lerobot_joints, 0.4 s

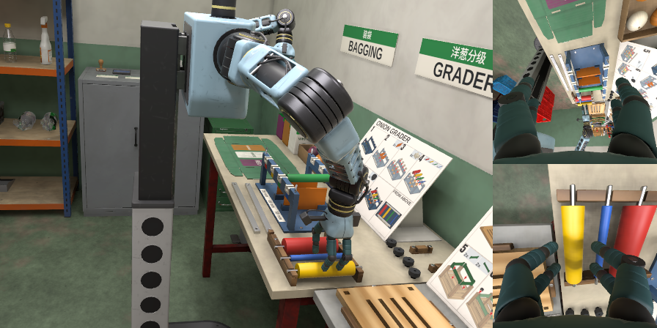R joints 81 82 -126 122 66 -49 -44, 298 -310 65, -1 11 -99, -2 99 11, 46, tips 19 -31 131, 19 31 131, -19 31 131, -19 -31 131. L joints 138 100 -122 115 -67 104 11, 334 369 360, -8 -38 -92, 98 -21 0, 112, tips 19 66 131, 19 -66 131, -19 -66 131, -19 66 131. Torso joints 812. Base. Camera -126 -1148 620, 22 91 -35, 98 -20 10
{"right_j1.pos": 80.6, "right_j2.pos": 81.7, "right_j3.pos": -125.9, "right_j4.pos": 122.1, "right_j5.pos": 66.3, "right_j6.pos": -49.3, "right_j7.pos": -44.3, "right_grip.pos": 41, "right_thumb_x.pos": 18.8, "right_thumb_y.pos": -31.1, "right_thumb_z.pos": 130.6, "right_index_x.pos": 18.6, "right_index_y.pos": 30.7, "right_index_z.pos": 130.7, "right_middle_x.pos": -18.6, "right_middle_y.pos": 31.0, "right_middle_z.pos": 130.7, "right_ring_x.pos": -18.6, "right_ring_y.pos": -30.5, "right_ring_z.pos": 130.6, "left_j1.pos": 138.5, "left_j2.pos": 100.4, "left_j3.pos": -122.0, "left_j4.pos": 115.0, "left_j5.pos": -66.7, "left_j6.pos": 104.2, "left_j7.pos": 11.5, "left_grip.pos": 100, "left_thumb_x.pos": 18.6, "left_thumb_y.pos": 66.1, "left_thumb_z.pos": 131.0, "left_index_x.pos": 18.6, "left_index_y.pos": -66.1, "left_index_z.pos": 131.0, "left_middle_x.pos": -18.6, "left_middle_y.pos": -66.1, "left_middle_z.pos": 131.0, "left_ring_x.pos": -18.6, "left_ring_y.pos": 66.1, "left_ring_z.pos": 131.0, "t1.pos": 812.3, "forward.pos": 0.0, "left.pos": 0.0, "turn_left.pos": 0.0}

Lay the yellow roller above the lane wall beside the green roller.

{"right_j1.pos": 80.5, "right_j2.pos": 81.3, "right_j3.pos": -125.9, "right_j4.pos": 122.1, "right_j5.pos": 66.2, "right_j6.pos": -49.3, "right_j7.pos": -43.9, "right_grip.pos": 41, "right_thumb_x.pos": 18.8, "right_thumb_y.pos": -31.3, "right_thumb_z.pos": 130.6, "right_index_x.pos": 18.6, "right_index_y.pos": 30.9, "right_index_z.pos": 130.6, "right_middle_x.pos": -18.6, "right_middle_y.pos": 31.2, "right_middle_z.pos": 130.8, "right_ring_x.pos": -18.6, "right_ring_y.pos": -30.7, "right_ring_z.pos": 130.6, "left_j1.pos": 138.5, "left_j2.pos": 100.4, "left_j3.pos": -122.0, "left_j4.pos": 114.9, "left_j5.pos": -66.7, "left_j6.pos": 104.2, "left_j7.pos": 11.5, "left_grip.pos": 100, "left_thumb_x.pos": 18.6, "left_thumb_y.pos": 66.1, "left_thumb_z.pos": 131.0, "left_index_x.pos": 18.6, "left_index_y.pos": -66.1, "left_index_z.pos": 131.0, "left_middle_x.pos": -18.6, "left_middle_y.pos": -66.1, "left_middle_z.pos": 131.0, "left_ring_x.pos": -18.6, "left_ring_y.pos": 66.1, "left_ring_z.pos": 131.0, "t1.pos": 812.3, "forward.pos": -0.1, "left.pos": 0.0, "turn_left.pos": 0.0}
